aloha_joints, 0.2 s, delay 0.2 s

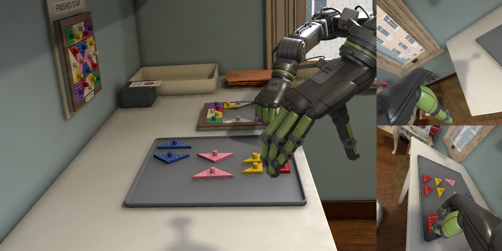R joints 74 80 -84 131 74 -48 13, 378 -229 802, 0 1 -100, 74 67 0, 14, tips 15 26 125, 15 67 125, 6 43 74, -10 41 66, -21 39 60. L joints 69 59 -38 108 65 -96 35, 498 316 971, 0 0 -100, -100 0 0, 96, tips 15 12 123, 21 -106 124, 4 -106 125, -13 -107 122, -28 -104 102. Torso joints 288. Base. Camera 709 846 1223, -8 -94 -33, -99 11 -8
[1.208, 1.031, -0.668, 1.893, 1.134, -1.679, 0.616, 1.00, 0.015, 0.012, 0.123, 0.021, -0.106, 0.124, 0.004, -0.106, 0.125, -0.013, -0.107, 0.122, -0.028, -0.104, 0.102, 1.298, 1.390, -1.466, 2.290, 1.292, -0.843, 0.230, 0.15, 0.015, 0.026, 0.125, 0.015, 0.067, 0.125, 0.006, 0.043, 0.074, -0.010, 0.041, 0.066, -0.021, 0.039, 0.060, 0.288, 0.000, 0.000, 0.000]

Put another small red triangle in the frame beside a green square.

[1.208, 1.031, -0.668, 1.893, 1.134, -1.680, 0.616, 1.00, 0.015, 0.012, 0.123, 0.021, -0.106, 0.124, 0.004, -0.106, 0.125, -0.013, -0.107, 0.122, -0.028, -0.104, 0.102, 1.285, 1.391, -1.473, 2.285, 1.279, -0.830, 0.229, 0.06, 0.015, 0.032, 0.125, 0.015, 0.062, 0.125, 0.006, 0.044, 0.074, -0.010, 0.041, 0.066, -0.021, 0.039, 0.059, 0.287, 0.000, 0.000, 0.000]
